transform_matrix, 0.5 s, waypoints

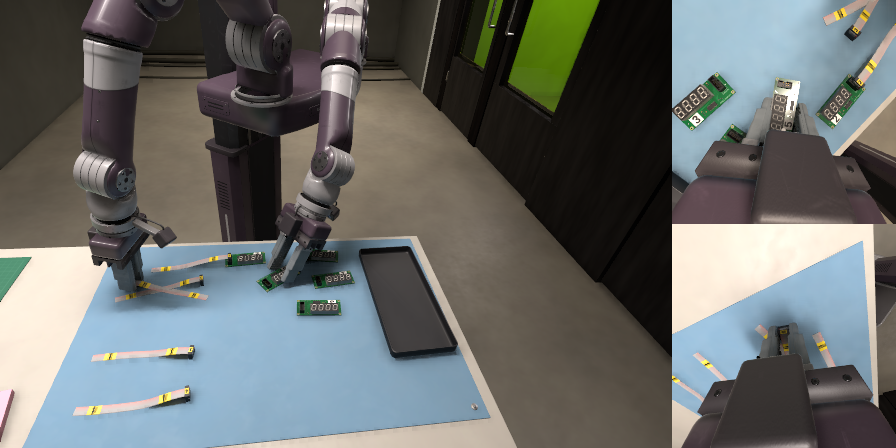R 35 -571 20, -7 -3 -100, -39 92 1, 16. L 252 -402 18, -17 -49 -85, -94 33 0, 35. Camera 580 -870 556, -34 73 -59, 88 47 7
right matrix: -0.919 -0.386 -0.074 0.035 -0.385 0.922 -0.026 -0.571 0.079 0.005 -0.997 0.020; gripper: 0.016
left matrix: -0.280 -0.945 -0.171 0.252 -0.805 0.328 -0.494 -0.402 0.523 -0.001 -0.852 0.018; gripper: 0.035

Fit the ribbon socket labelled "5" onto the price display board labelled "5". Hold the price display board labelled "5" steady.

right matrix: -0.822 -0.569 -0.005 0.051 -0.569 0.822 -0.006 -0.561 0.007 -0.002 -1.000 0.134; gripper: 0.000
left matrix: -0.279 -0.945 -0.171 0.252 -0.805 0.327 -0.494 -0.401 0.523 -0.001 -0.852 0.018; gripper: 0.026
